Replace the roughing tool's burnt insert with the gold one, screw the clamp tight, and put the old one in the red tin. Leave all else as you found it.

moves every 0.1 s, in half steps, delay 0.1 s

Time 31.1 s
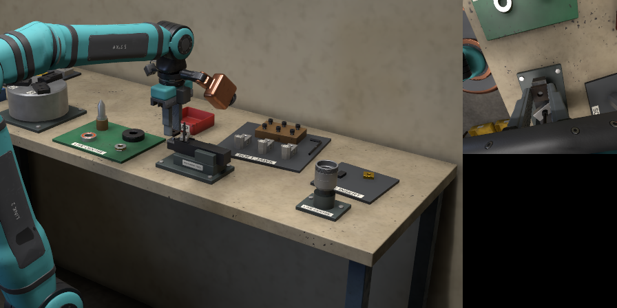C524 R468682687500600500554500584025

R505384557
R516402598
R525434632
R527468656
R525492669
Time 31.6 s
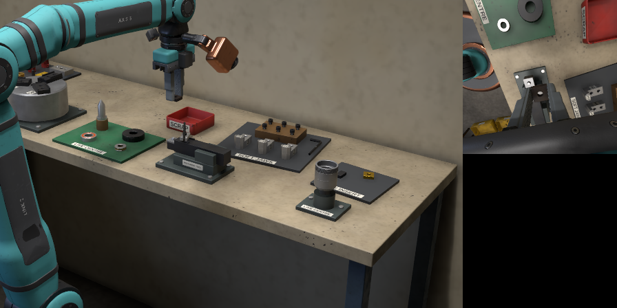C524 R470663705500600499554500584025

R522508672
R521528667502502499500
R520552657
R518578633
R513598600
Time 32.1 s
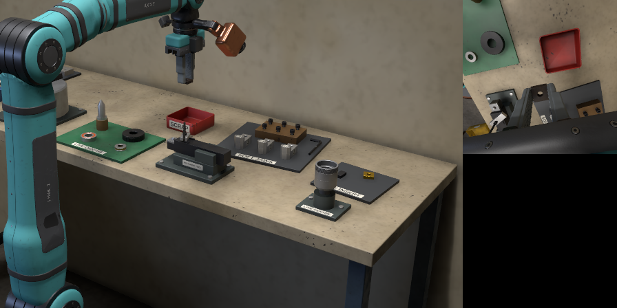C524 R475669737500600499555500584025

R508600564
R504586539
R501558520
R501532510
hold
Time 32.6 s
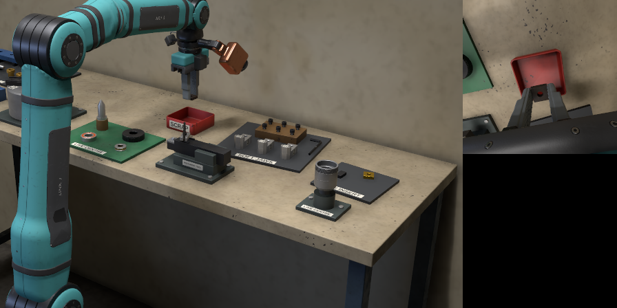C524 R476685746500600500555500584025

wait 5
R499496496
hold
hold
R500512494
R499528493
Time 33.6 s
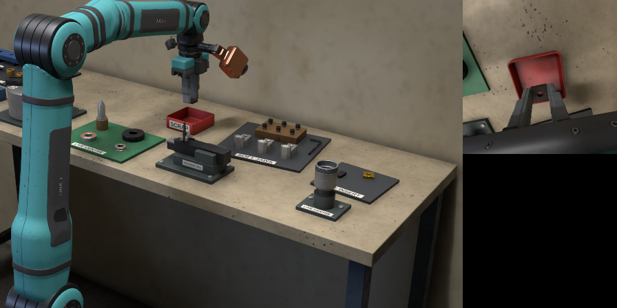C524 R476686746500600500555500584025

R498548491
R496560490
R498564491
R498560491
R499552496
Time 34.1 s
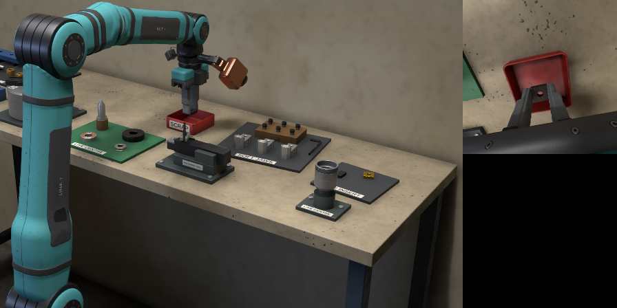C524 R476697745500600500555500584025

R499544496
R499530498
hold
hold
hold
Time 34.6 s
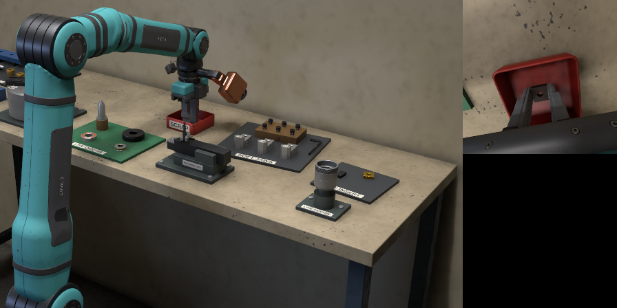C524 R476703745500600500555500584025

R499502498500500500510
R499502498500500500509
hold
R499496496
R499494496
R500480497
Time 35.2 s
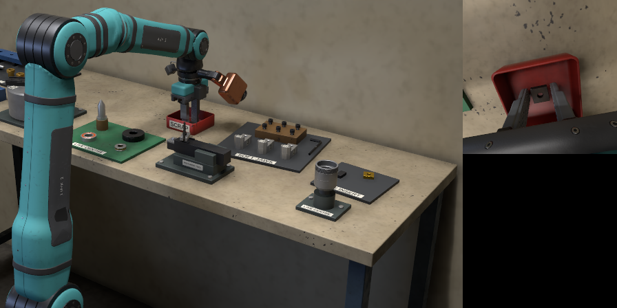C524 R476703745500600500555500584034

R500460497
R500426497
R503396495
R512366487
R526346478500500500503
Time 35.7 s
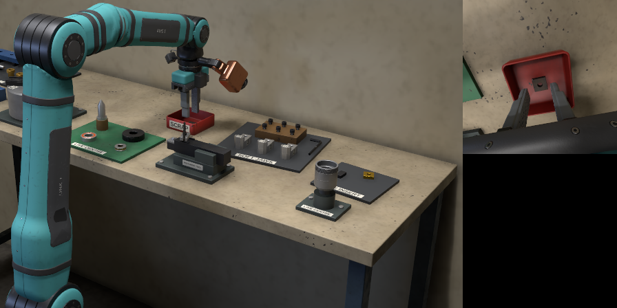C524 R477687744500600500555500584035

R545344463
R567354449500498500500
R596388430500492500500
R618424413500486500500
R634462402500482500500
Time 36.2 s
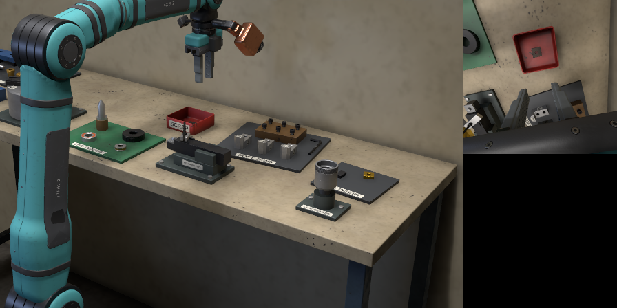C524 R493664733500600500551500586037

R641484396500482500500
R644496394500482500500
R645502392500484500500
R645504392500484500500
R645504392499484498500
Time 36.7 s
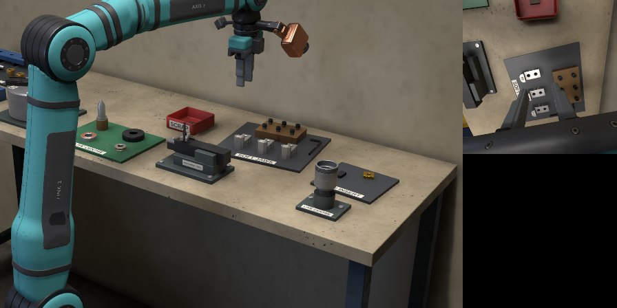C524 R518663716499600500542500591037

R646504394499482498500
R648504393499482498500
R648504393500482497500
R647504391500482497500
R645504392500482497500
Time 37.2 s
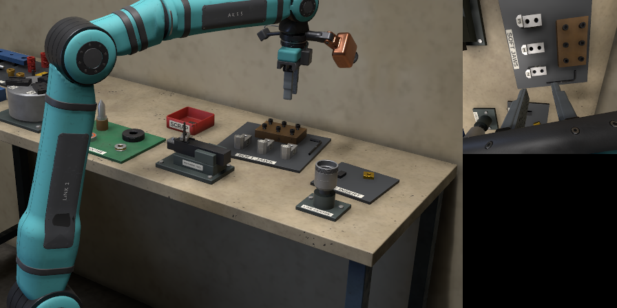C524 R549664694500600501530500595037

R645506392500482500500
R645510395500482500500
R643522397500482500500
R631550404499486498500
R615580416499490498500
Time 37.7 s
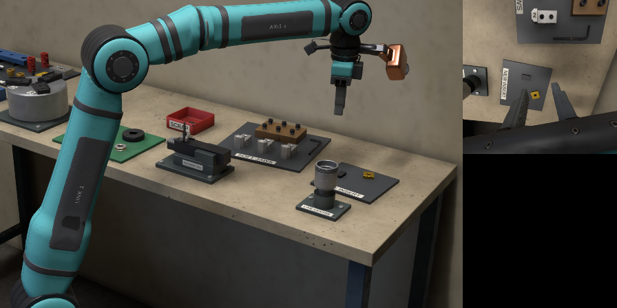C524 R574667677499600501519499598037

R585606436499494498500
R560614456
R535600473
R520578483
R511546491
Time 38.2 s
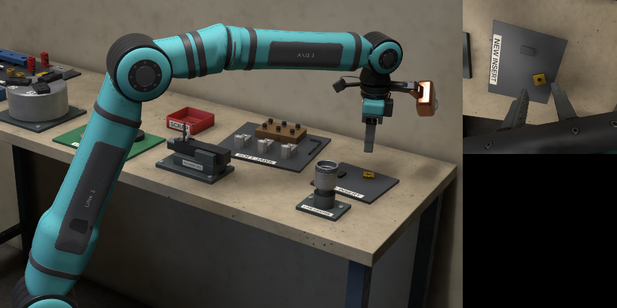C524 R587688667499600500517500599037

hold
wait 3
R497498500
hold
R496498501
R497498503
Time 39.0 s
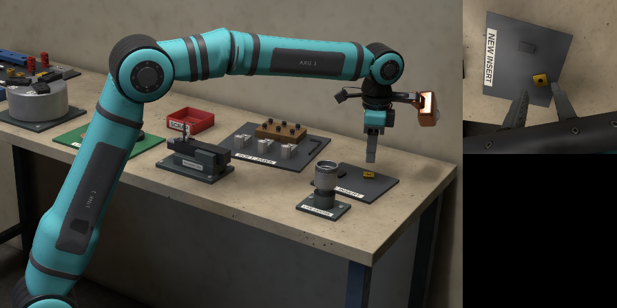C524 R588690667500600500517500599037

R497498503
hold
hold
R496512501
R496528501
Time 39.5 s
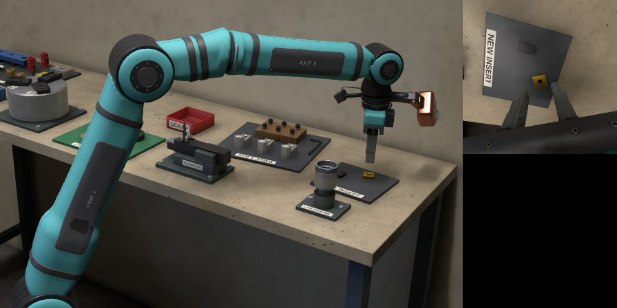C524 R587691667500600500517500599037

R496546501
R496552501499502498500
R494552500
R497544500
R497528500500500500500
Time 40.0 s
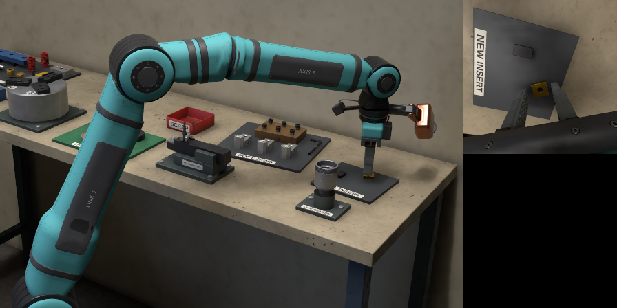C524 R587700668500600500518500598037

hold
R497504500
hold
hold
hold
R499498498500500500463
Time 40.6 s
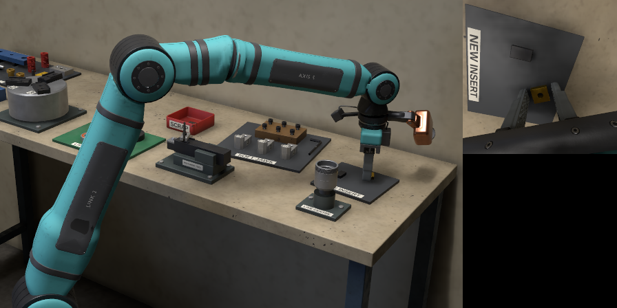C524 R587702668500600500517500598037

hold
hold
hold
R498494501
R498480501
R496460501
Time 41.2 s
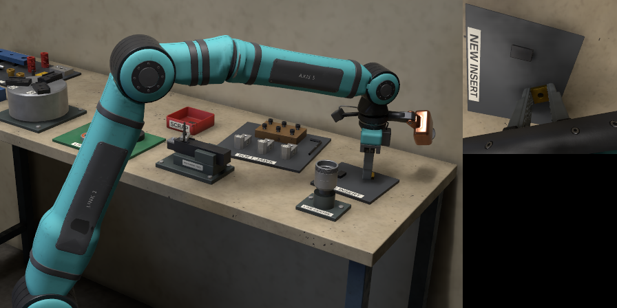C524 R587701668500600500517500598025

R493428501
R486400502
R479368503
R470348505
R447344509500502500500
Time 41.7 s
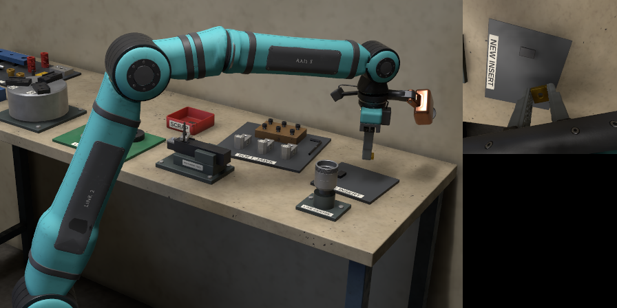C524 R584680668500600500517500598025

R420356514500504500500
R385390520500510500500
R355426525500514500500
R336462528500516500500
R328482530500516500500
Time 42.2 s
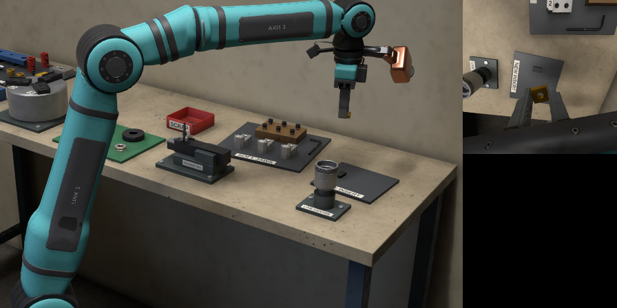C524 R560663672500600500525500597025

R325492530500518500500
R325496530501518502500
R325498530501518502500
R325498530501516502500
R325498530500516500500
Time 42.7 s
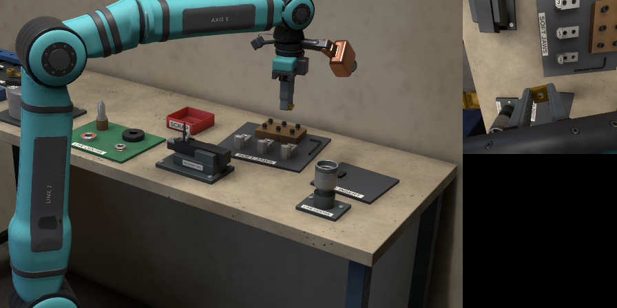C524 R526662678500600500536500593025

R324498529500516500500
R324498529501518502500
R325498527501518502500
R326498529501518502500
R325498530501516502500
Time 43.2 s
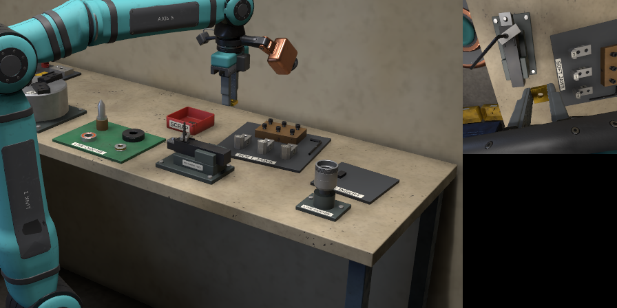C524 R493662684501600500547500588025

R325502530501516502500
R334514528501516502500
R372550521500514503500
R419586510
R463602503
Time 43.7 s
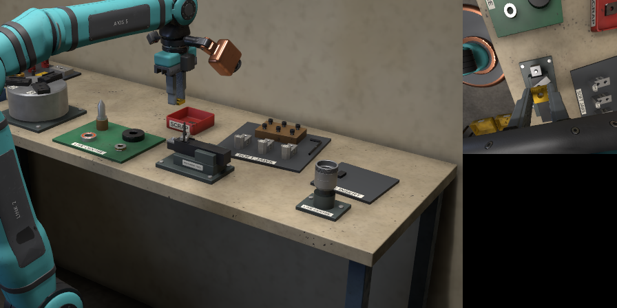C524 R468668688500600500554500584025

R489598496
R500578494
R505560493
R506536495
hold
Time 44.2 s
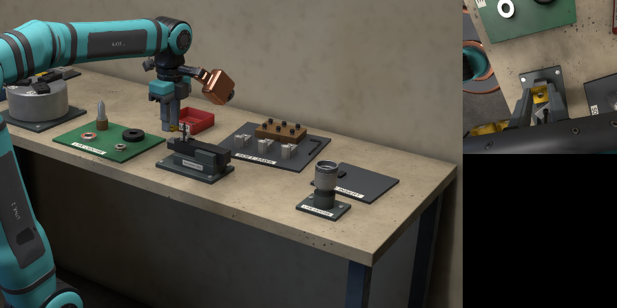C524 R467684687499600500555500584025

hold
R499500498
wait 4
R500498497
hold
hold
